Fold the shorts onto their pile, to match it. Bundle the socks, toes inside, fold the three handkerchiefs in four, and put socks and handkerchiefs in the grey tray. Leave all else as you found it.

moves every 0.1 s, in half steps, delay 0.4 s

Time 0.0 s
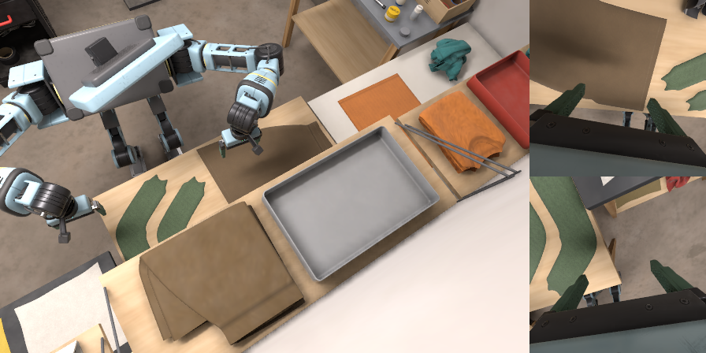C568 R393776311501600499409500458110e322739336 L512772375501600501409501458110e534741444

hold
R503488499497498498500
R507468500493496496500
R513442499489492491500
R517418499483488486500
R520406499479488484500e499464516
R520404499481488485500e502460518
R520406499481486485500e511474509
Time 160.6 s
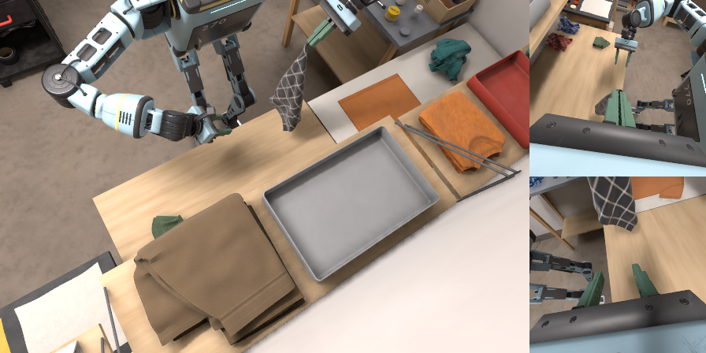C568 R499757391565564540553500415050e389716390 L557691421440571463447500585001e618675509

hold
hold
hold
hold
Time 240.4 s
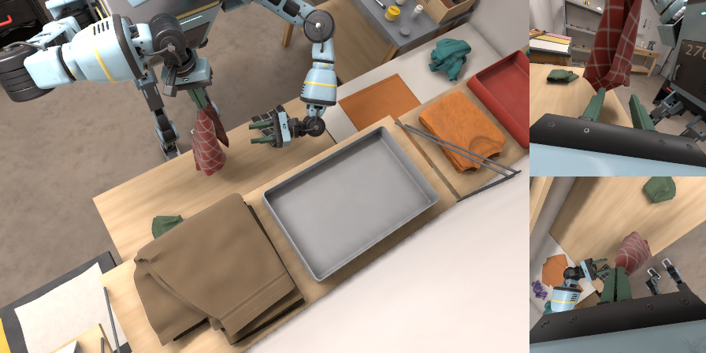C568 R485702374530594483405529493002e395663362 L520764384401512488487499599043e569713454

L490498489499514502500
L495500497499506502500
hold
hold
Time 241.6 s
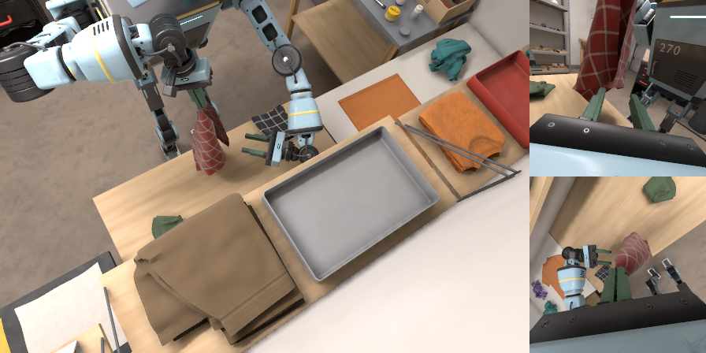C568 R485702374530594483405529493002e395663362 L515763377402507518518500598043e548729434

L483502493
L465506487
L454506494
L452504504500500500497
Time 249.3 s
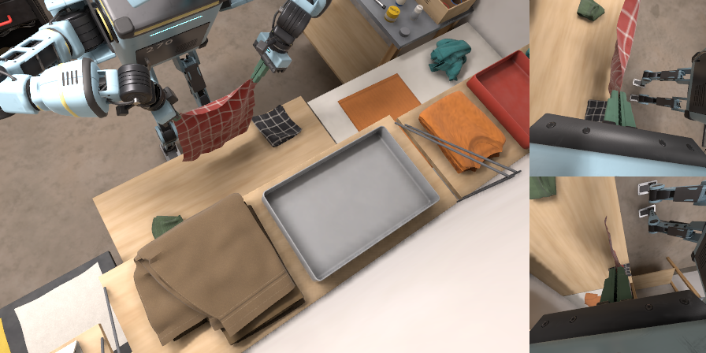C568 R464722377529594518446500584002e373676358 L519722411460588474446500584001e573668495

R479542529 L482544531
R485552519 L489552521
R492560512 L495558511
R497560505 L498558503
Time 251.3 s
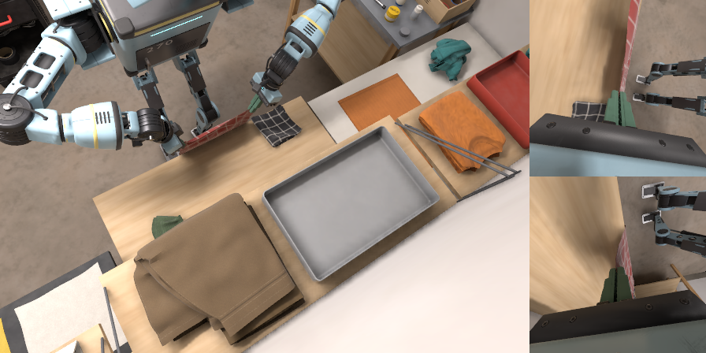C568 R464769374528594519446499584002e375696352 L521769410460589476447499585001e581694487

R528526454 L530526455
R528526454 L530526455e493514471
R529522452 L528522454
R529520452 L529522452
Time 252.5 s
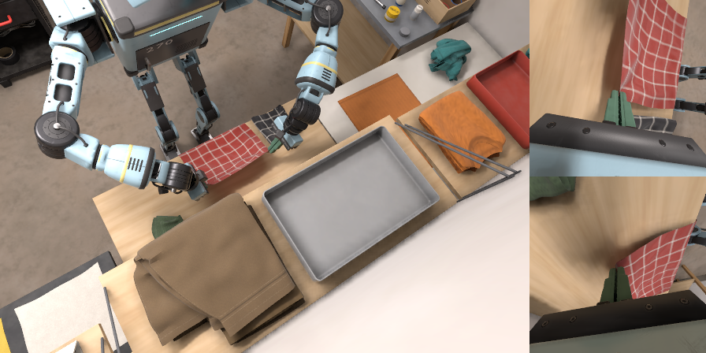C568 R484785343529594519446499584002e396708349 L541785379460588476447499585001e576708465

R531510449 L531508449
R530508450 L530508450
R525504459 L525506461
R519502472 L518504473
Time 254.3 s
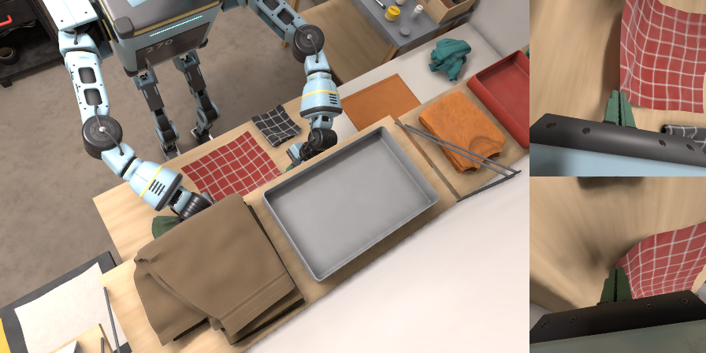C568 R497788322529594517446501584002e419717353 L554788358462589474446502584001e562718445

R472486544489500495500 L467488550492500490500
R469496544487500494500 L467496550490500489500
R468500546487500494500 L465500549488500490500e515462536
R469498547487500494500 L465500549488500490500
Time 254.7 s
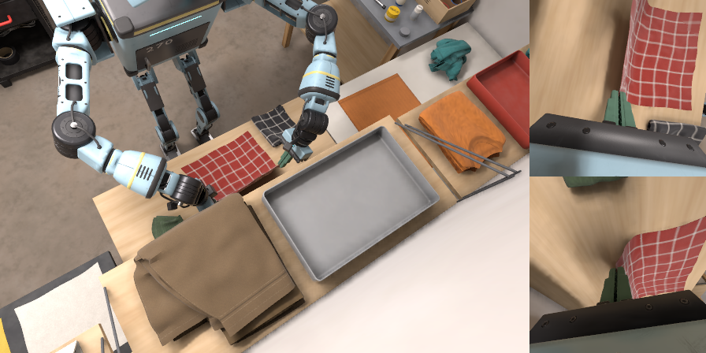C568 R492781330533594509447511584002e405708350 L548781367468589468447511584001e571709456

R467498547487502494500e465474503 L466500552489500491500
R467500547487502494500e465482503 L464500551489500491500e514496538
R468502546484500495500e457510503 L465502549490500489500e519526541
R469506544484500495500e456532502 L467504547489498488500e519544544
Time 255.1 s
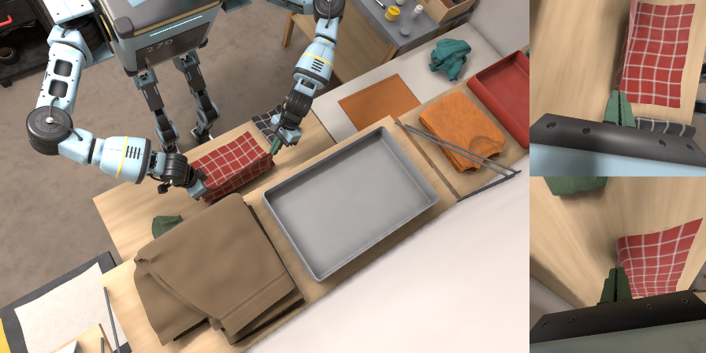C568 R485780340537593499447522582002e394703349 L541780378475588460448522582001e576701466

R472516539486500496500e462542504 L471514541488498490500e516558537
R475522534489500495500e461568505 L474522533489498491500e511586538
R478528531489502495500e456598512 L478528531491498492500e505612544
R479538529489502495500e461606520 L480536530491498492500e495614544
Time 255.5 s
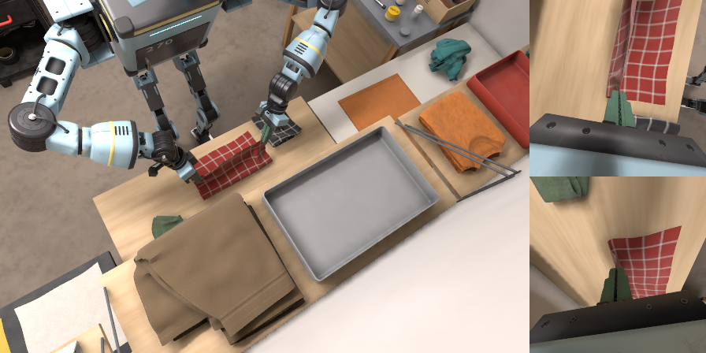C568 R477780351542590489449533579002e385701350 L533780389482587453450533580001e579699474

R480542527489500495500e464600526 L481542528490498489500e485606541
R480544527487500494500e468592531 L481546528490498489500e479596539
R477550528489502495500e470582535 L479550532492498490500e475588539
R480550527491502496500e474566533 L479552529493498493500e475574534
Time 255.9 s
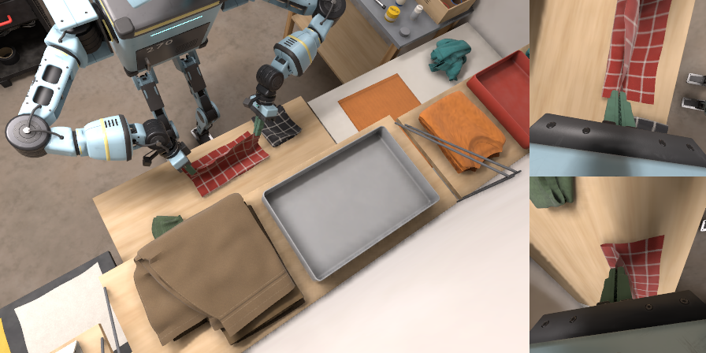C568 R472786358545587481451542577002e375716351 L527785397488584447451542577001e581718483

R482548524493500496500e478554531 L479550525496498495500e477558528
R487538516e481544528 L485540519498498496500e480544520
R493526510498500499500e489530521 L491526511e485530516
R497514505e495516511 L497514505498500499500
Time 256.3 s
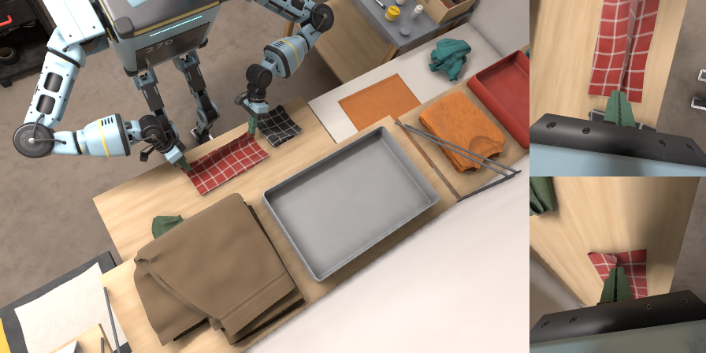C568 R467796364548584473454550573002e368736358 L522795404495581442454550573001e577739491

hold
hold
hold
hold
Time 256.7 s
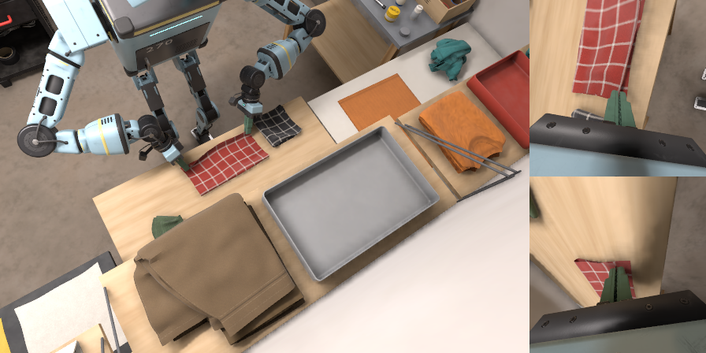C568 R465803367549582471455553572002e364745364 L519803407498580440454552572001e573749496

hold
R503498495 L501498496502500501500
R507496490502500504500e507504500 L504496491504500501500e496506495
R508498488507500507500e512510500 L507498490509500504500e493512493
R505504492514502512510e516514501 L504504493517498507510e492514490
R501502498518502516500e520512499 L502504501523496508500e490514482
R497498505521502519512e524510496 L496500507528496509514e491510477
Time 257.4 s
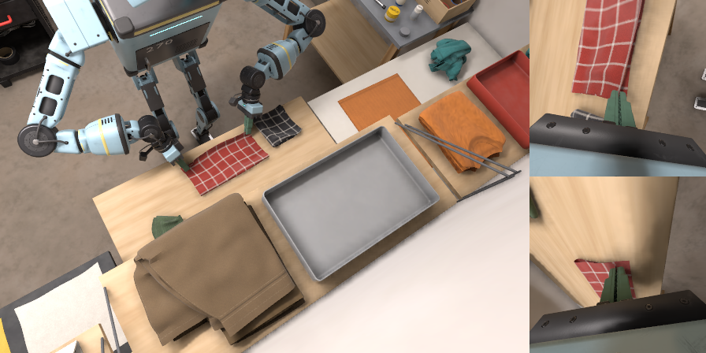C568 R465803367549582471454552572002e364746364 L520803407497580440454552572001e572749496

R495498508525502521500 L493500510531498511500e494504470
R495500508524502523504 L493500507531498511504
R496502507524502523500 L497502505529498510500
R497504505524502523500 L496504507529500510500
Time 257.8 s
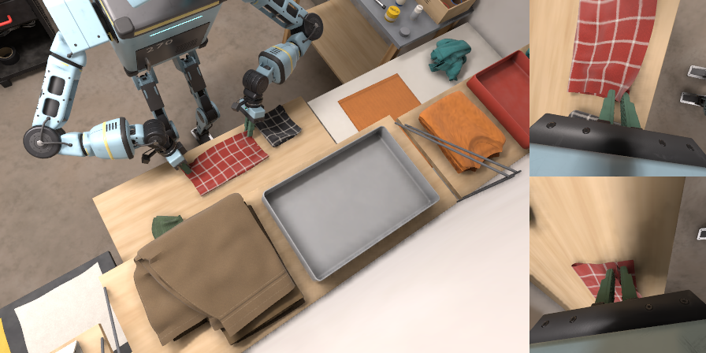C568 R466803366540590480451539578018e367748364 L520803406494588453451539578018e571752494

R495502508522500521500 L493502510529500510500
R493502514520500518500 L491502513526500508500
R490502520511500509500 L488502518516500505500
R486500522 L487500523
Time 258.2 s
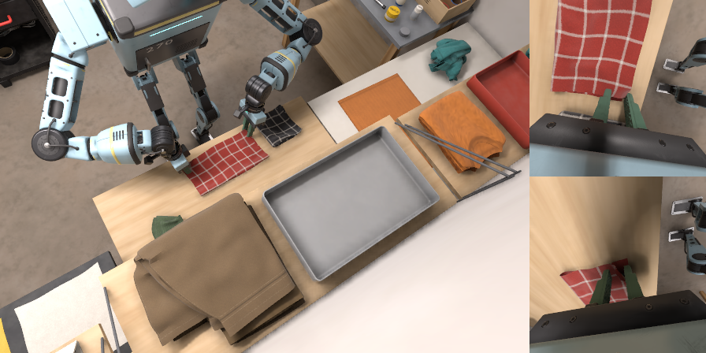C568 R465803367524597497447515584023e374748362 L519804408487596474447516583024e569753487

R484496521 L487496523
R488490518 L488490518
R493478514 L491478513
R495464508 L495464508e510482495
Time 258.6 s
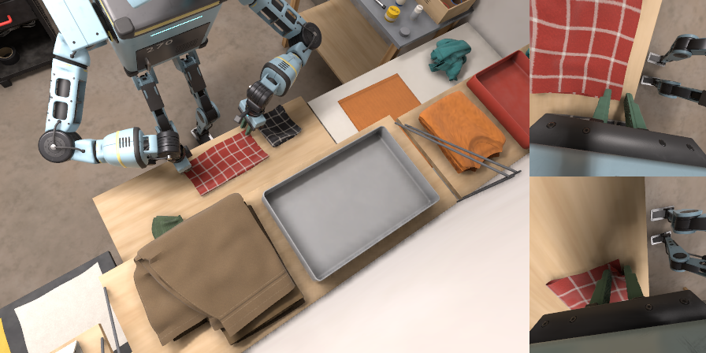C568 R463804371513599508446500584023e379748361 L517804411482598489447500585024e568752482

R500442500 L500442500
R503428495 L503430495
R503452495e506476487 L502452497
R501486498502500501500
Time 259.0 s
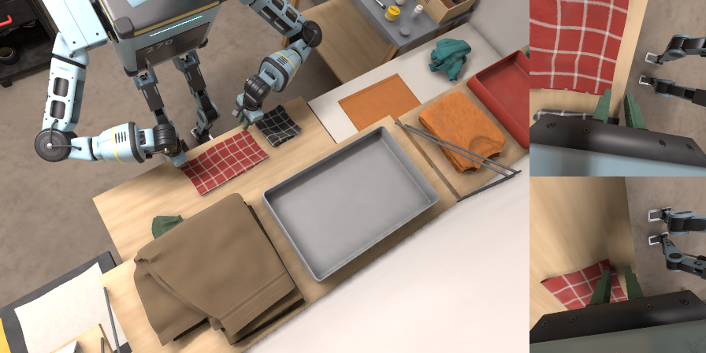C568 R460800374513599508446501584023e376748361 L514800415482598489447500585024e569752484

hold
R500500500
hold
B502504494
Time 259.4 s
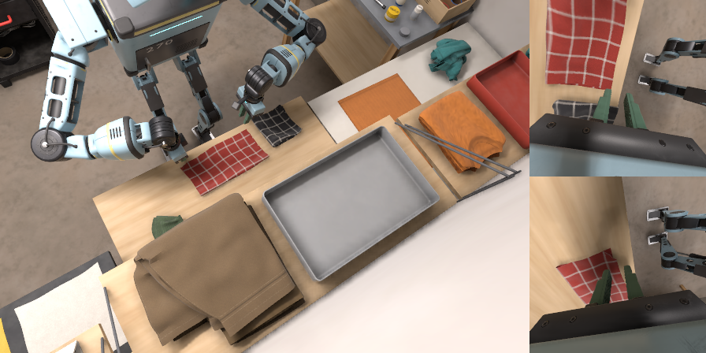C568 R461789374513599508446501584023e377743358 L515789414482598489447500585024e571747481

B505510485
B509516474
B512522466
L503500499 B515527458
B517531453
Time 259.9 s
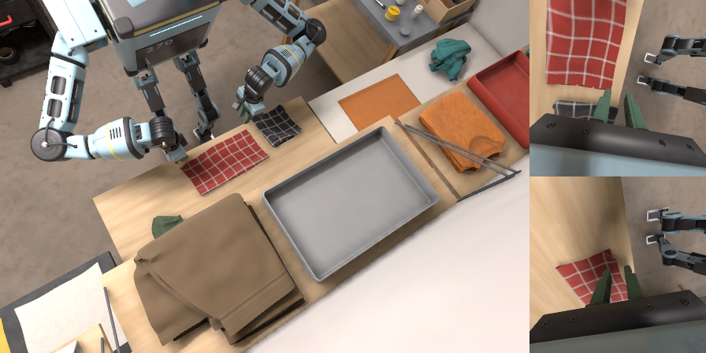C568 R460789374513599508447500585023e377743358 L515789414482598489447500585024e572747480

B517532451
B517532450
B517530452
B516528456
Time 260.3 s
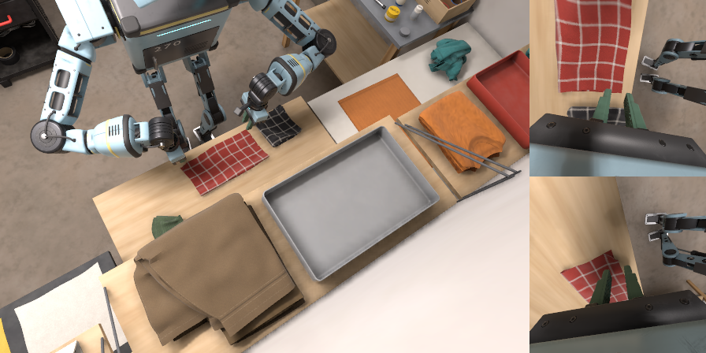C568 R460789373514599507456500590023e376743366 L518789407481598491456500590024e582747467

B513523463
B510518471
B506512481
B502506491
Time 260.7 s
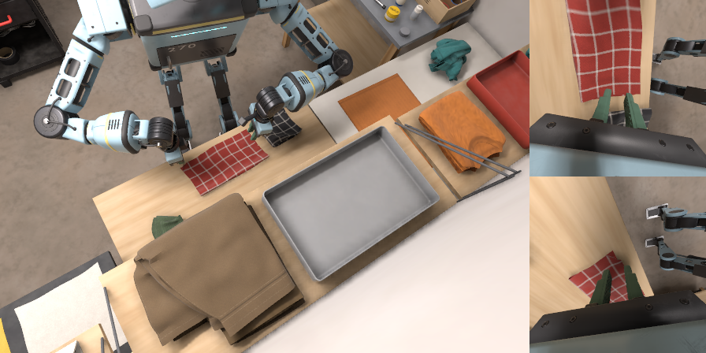C568 R460789371515599505470500595023e375743377 L523789396480598494470500595024e595747446

hold
hold
hold
hold
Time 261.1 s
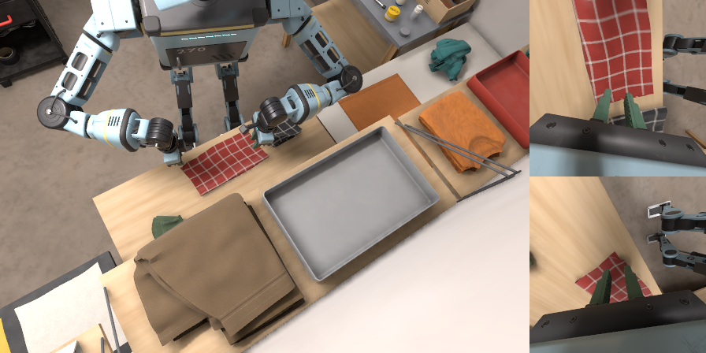C568 R460789370515599503479500598023e376743384 L525789389479598496479500598024e601747432

hold
hold
hold
R500500500497492501500 L502500494500504500500
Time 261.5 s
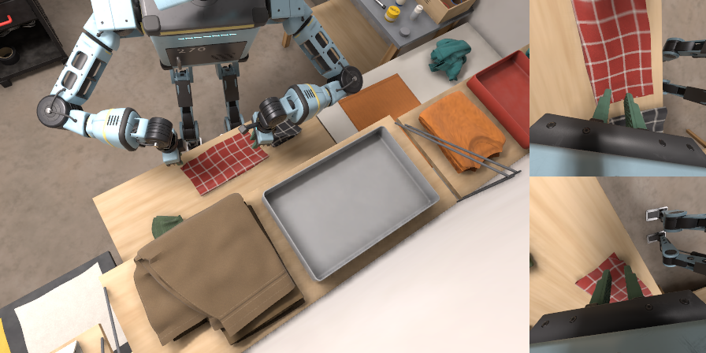C568 R459789370515599503479500598023e376743384 L524789389479598496479500598024e601747432

R500500500497484501500 L504500486500506500500
R500500500494476501500 L506500480500510500500
R498500499493470500503 L506500476500514500500
R498502499492466502500 L504500472500516500500
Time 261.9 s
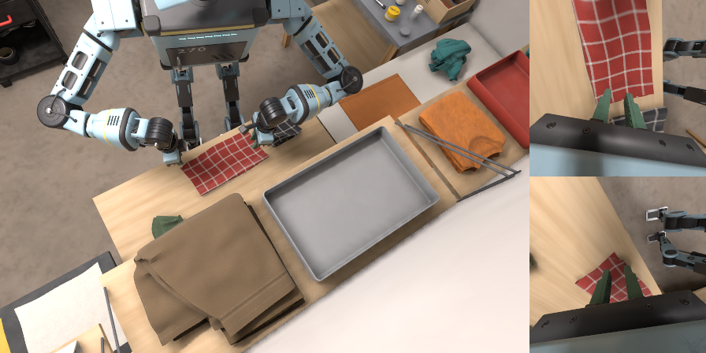C568 R460789370515599503478500598023e376743384 L525789389479598496480500598024e601747432

R498502499492466502500 L501500469500514500500
R501502498493466503500 L498502470500514500500
R501502498493466503500 L495502471500516500503
R500502500493466500500 L495502471500514500500
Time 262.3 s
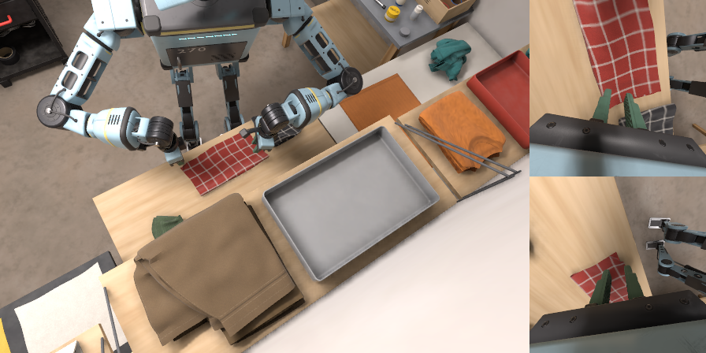C568 R459789370514599501459504591026e376742384 L526789384479598498489500599024e600746430

R500502500493466500500 L493502471500514500500
R499502497492466502500 L489502473498514499500
R501504498492466502500e499490494 L484502473498514499500
R500504500492466502500 L484502473500516500500
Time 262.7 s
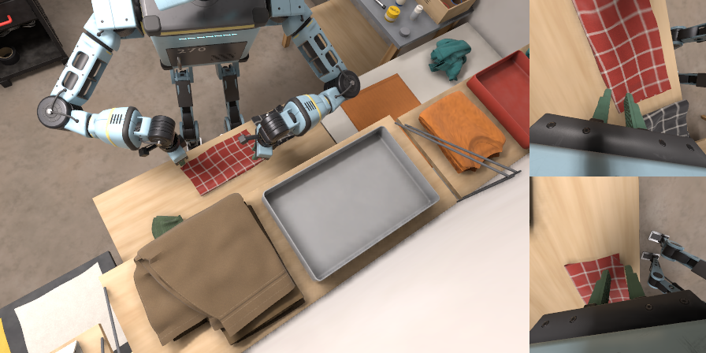C568 R460789370512599499437508577026e377741383 L525789378479598501500499600027e597745426

R501504498492466502500 L481502474500516500500
R501504498493468500500 L479502474499514502500
R500504500493466500503 L479502474499514502503
R500504500493466503500 L476502477500514500500
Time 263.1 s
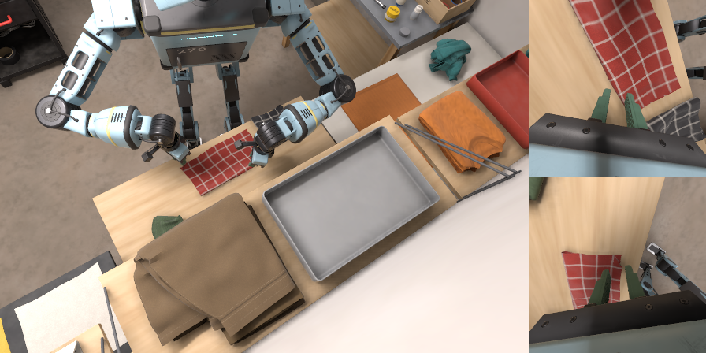C568 R460790370512599496419512557026e377740382 L523790371480598503511500599027e593745421

R501504498493466503500 L474504478500514500500
R501504498492466502500 L473504480498514499500
R501504498493466500500 L473502480498514499500
R501504498493466500500 L469502482500516500500
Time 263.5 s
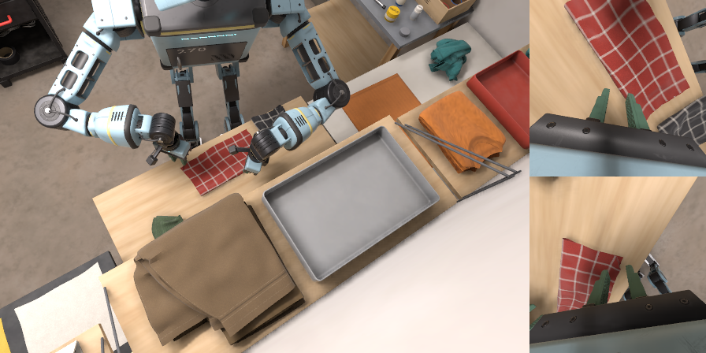C568 R460791369512599493407514533029e376739382 L518790366479598505523500597030e587745415

R501504498492468502500e498488496 L468504484500518500500
R503504499493470503500 L463506483500524500500
R504506498493470503500 L459506483503530499500
R505508496494470501500 L451508480503534499500
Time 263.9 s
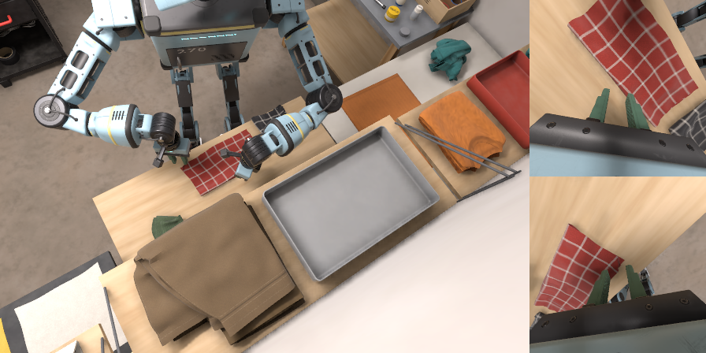C568 R460792369513599491401514507029e376738382 L512791361481598507534500594030e580744410

R505508496496472502500 L445508478503534499500
R505508496495472504500 L439510477503534499500
R508508495493472503503 L434512473501534498503
R508510495493472503500 L430514471501534498500
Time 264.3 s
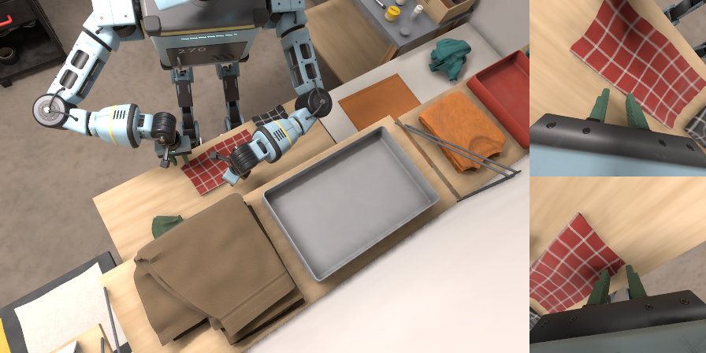C568 R461793369514598488402512482029e376737381 L503792357483598512552498585030e570743405

R507510497495472504500 L430514471503534499500
R505508496496478502500 L443512477502528501500
R502506497497484501500 L459506483500518500500
R503502499 L479504491498508499500
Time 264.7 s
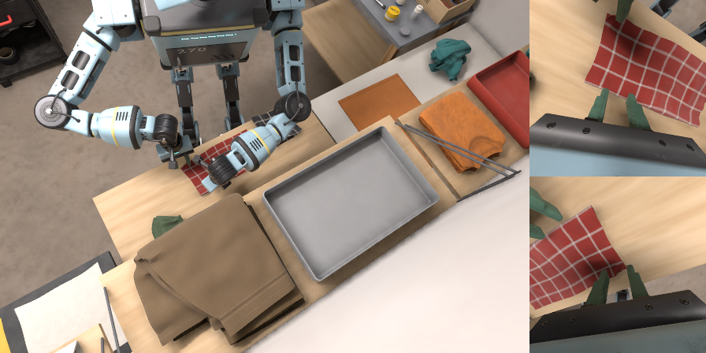C568 R462795367514598487408508461032e377737381 L490795352488598519573496569033e552740398

hold
L501500498
L500500500500500500500
hold
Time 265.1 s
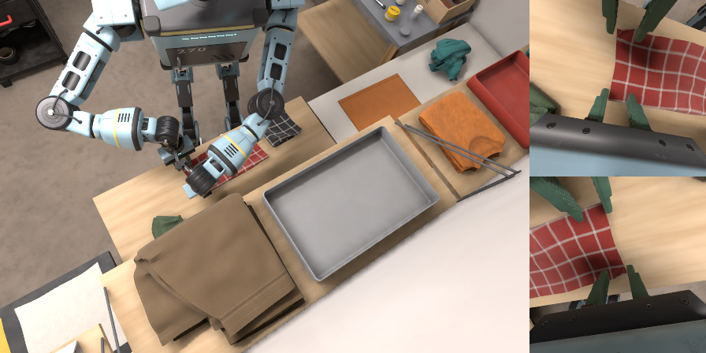C568 R463797367515598487415505447032e378737380 L478797347492597522584494554033e530735396

R498504499 L500504500
R499520497 L499520497
R501536496 L501536496
R501538496500498500500e505510503 L499538497
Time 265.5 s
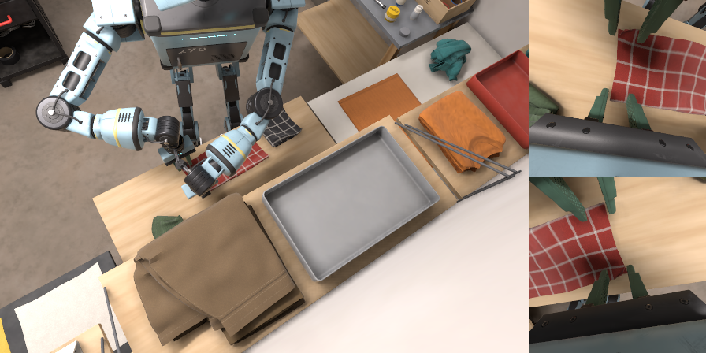C568 R463796367515598487415505447032e378737380 L478797347493597522584494554033e528734396

R501530498e503506502 L500530500
R500522500 L500520500
R499516502 L500516500
hold
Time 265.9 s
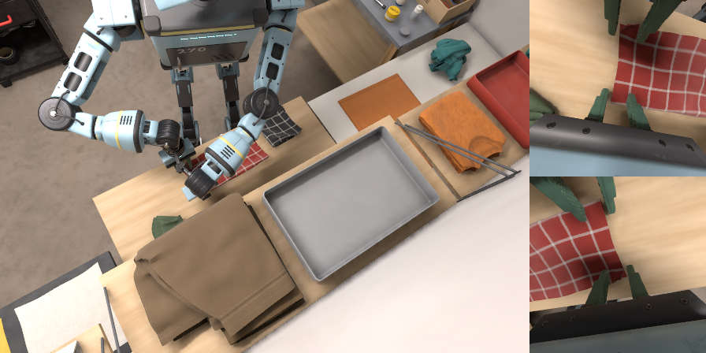C568 R463802366514598487415505447032e379739381 L478802346493597522584494554033e526735397

R500506500500500500491 L500506500500500500491
R503506502501500498500 L503506502
R507504504502500497484 L508506505502500497488
R510504507503500495500 L511506505503500495500
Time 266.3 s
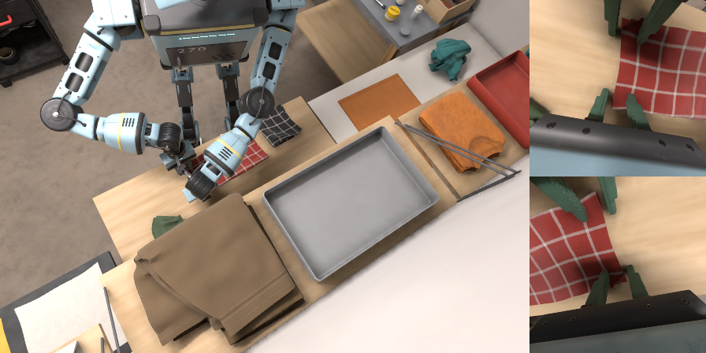C568 R463805366515598486416505446032e379740381 L478806346493597522584494554032e522736398

R508504505504502493492 L508506503502500497492
R508504505505500492500 L508506503
R507504504507500493495
R508506505506500494500 L504506501501500498495
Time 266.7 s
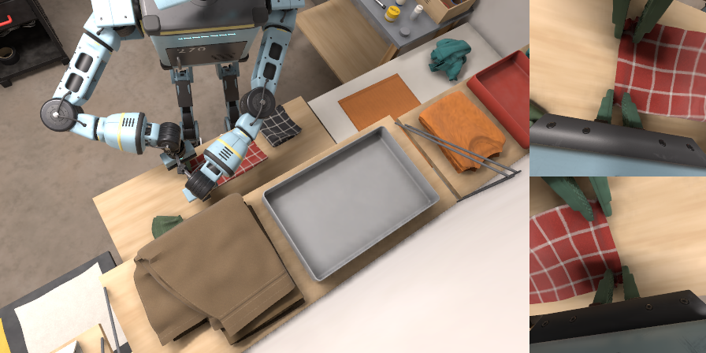C568 R464805366516598487416506446017e379740381 L479806347493597522584494553016e523737398

R504506505 L506506502
hold
hold
L504506501
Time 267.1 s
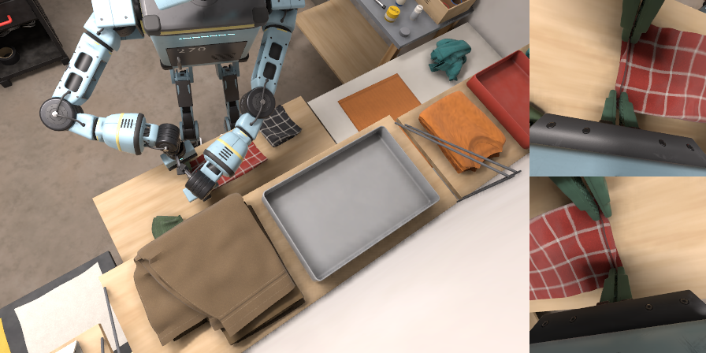C568 R466805367521597490416513447002e378741382 L479806347495597523584492553002e523736398

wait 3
R503494507501500503500 L506494502499498502500
R506480509499500504500 L511478505
R513462509497500505500 L517458507497500505500
R517450514496500507500 L520446510496500507500
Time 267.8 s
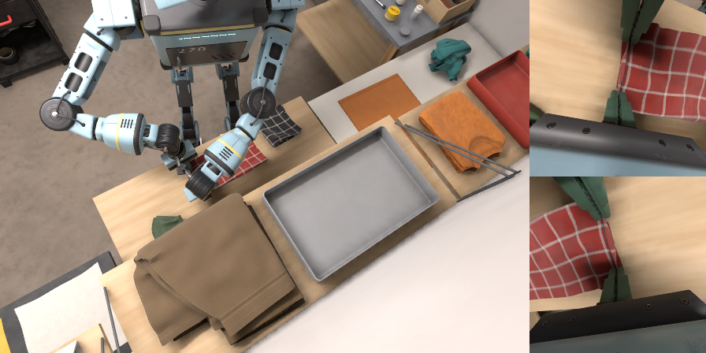C568 R466805367522597490416514447002e378741382 L480806347495597523584492553002e524737398

R522448517496500509500 L526442515495500508500
R527450520496500509500e543480471 L530446517495500508500
R529452521496500509500 L535450520497500508500
R530456524496500507500 L535454523496500507500
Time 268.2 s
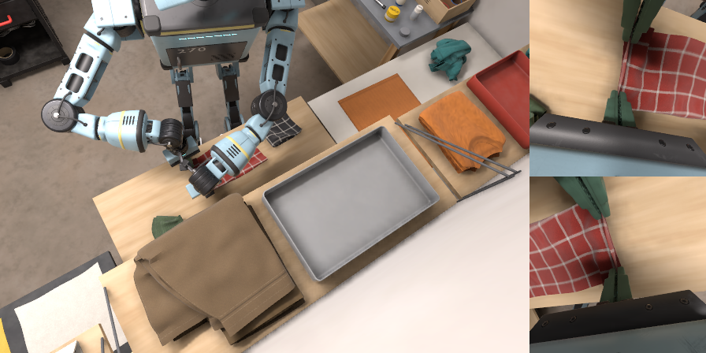C568 R468799369519597489416510447002e380740380 L482800349492597521584495554002e532737397

R526468522497500505500 L530464520496500507500
R519478515498500506500 L523476515
R510490507 L514488507
R503498502
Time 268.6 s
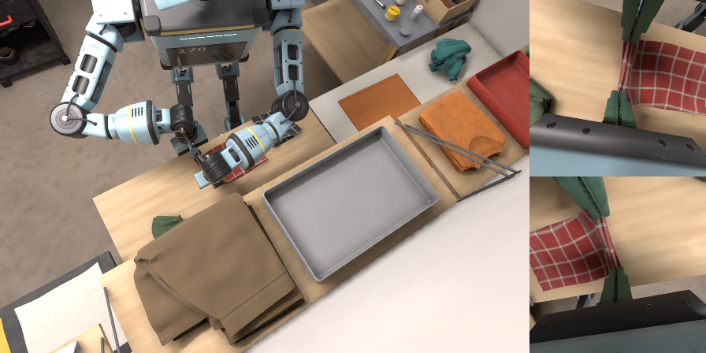C568 R474788373513598485415503447002e389736375 L488789353486597518585502553002e549737397

hold
hold
hold
hold
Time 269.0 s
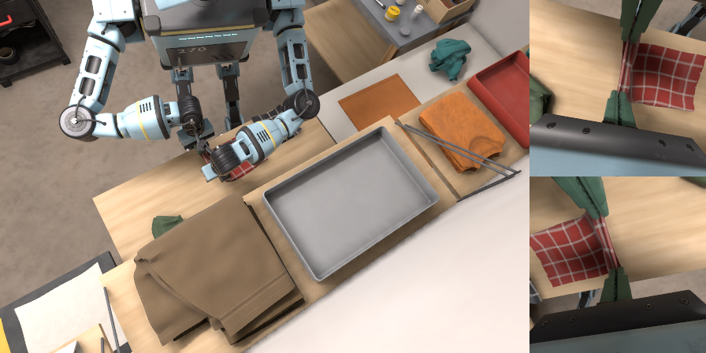C568 R478784376510598484415500447002e396735372 L492784356484597516584505553002e558736398

R507492507499500502500 L511492505499500502500
R517484514498500503500 L525484514498500503500
R532476521497500505500 L540476523496500502500
R542474527497500508500 L550474530496498502500
R546478532496500509500 L555478533497500505500
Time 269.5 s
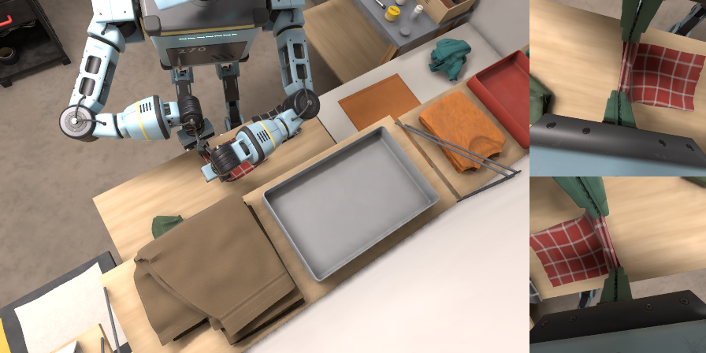C568 R478784376510598484415500447002e396735372 L492784356484597516584505553002e558736398

R547484533495500508500e581472486 L556484534498500506500
R549488535495500508500e583458487 L558488536498500503500
R548492536496500509500e585458494 L558492536497500505500
R548500536496500509500e585464501 L557500537496500507500
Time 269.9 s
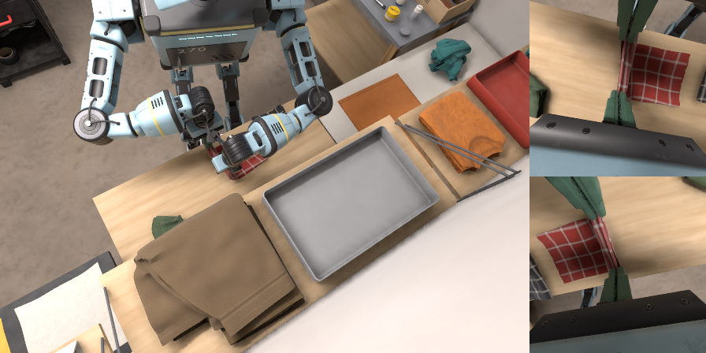C568 R486779381506598481415495447002e407734370 L500779362481597514584509553002e569736401

R548510536496500509500e583482509 L557510537496500507500
R546524535496500509500e578494515 L552524534496500507500
R543536533495500508500e574488518 L548536529496498507500
R538544530496500507500e566496519 L543544526494498506500
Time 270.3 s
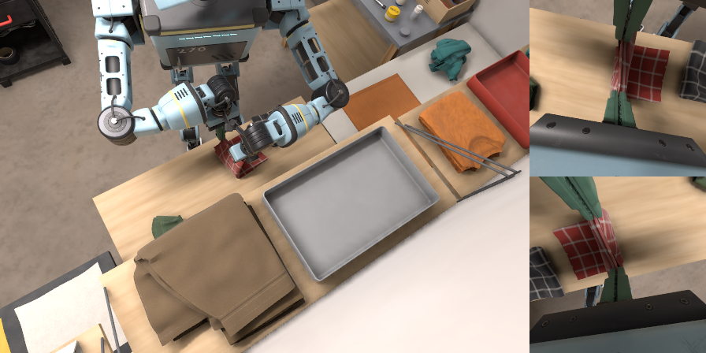C568 R497777389500597477416487447002e425727367 L512777370476596512584514553002e583737409

R534550529497500508500 L540550526494500506500
R533552526497500508500 L539552525496500507500
R531552525495500508500 L538552522496500507500
R530556524495500508500 L535554520494500506500
